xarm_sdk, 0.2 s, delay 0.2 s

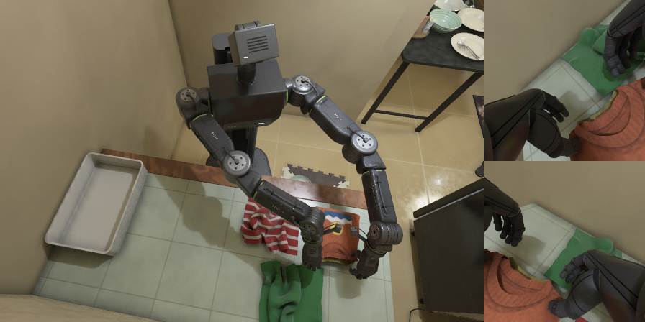R 653 160 927, -6 33 -94, 94 -29 -16, 37, tips 13 14 105, 17 64 105, 3 64 105, -11 64 102, -24 65 92. L 696 277 927, -18 -1 -98, -93 33 16, 36, tips 13 -15 105, 18 -64 105, 3 -64 105, -11 -64 102, -23 -66 92. Base. Camera 738 -148 1909, -45 10 -89, 17 99 2
right.set_servo_cartesian([653.5, 160.3, 926.8, -170.1, -17.2, 70.0])
right.set_gripper_position(388)
right.move_thumb(12.8, 14.4, 104.6)
right.move_index(17.5, 63.5, 105.2)
right.move_middle(3.4, 63.9, 105.3)
right.move_ring(-10.6, 64.1, 102.0)
right.move_little(-23.6, 65.3, 91.8)
left.set_servo_cartesian([695.5, 277.4, 927.3, 170.6, -3.7, -109.0])
left.set_gripper_position(385)
left.move_thumb(12.8, -14.8, 104.7)
left.move_index(17.9, -64.2, 105.1)
left.move_middle(3.4, -63.6, 105.4)
left.move_ring(-10.7, -64.0, 101.9)
left.move_little(-22.9, -65.5, 91.9)
base.move(0.0, 0.0, 0.0)

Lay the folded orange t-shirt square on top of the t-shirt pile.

right.set_servo_cartesian([659.5, 157.6, 926.5, -172.2, -18.3, 72.0])
right.set_gripper_position(387)
right.move_thumb(13.1, 13.7, 104.2)
right.move_index(17.4, 63.6, 105.1)
right.move_middle(3.4, 64.0, 105.2)
right.move_ring(-10.3, 64.1, 101.7)
right.move_little(-23.5, 65.4, 91.7)
left.set_servo_cartesian([701.9, 275.2, 926.7, 172.6, -3.9, -109.7])
left.set_gripper_position(378)
left.move_thumb(12.8, -14.6, 104.6)
left.move_index(17.9, -63.2, 105.1)
left.move_middle(3.4, -64.1, 105.4)
left.move_ring(-10.6, -64.1, 101.9)
left.move_little(-23.0, -65.0, 91.8)
base.move(0.2, 0.0, 0.0)
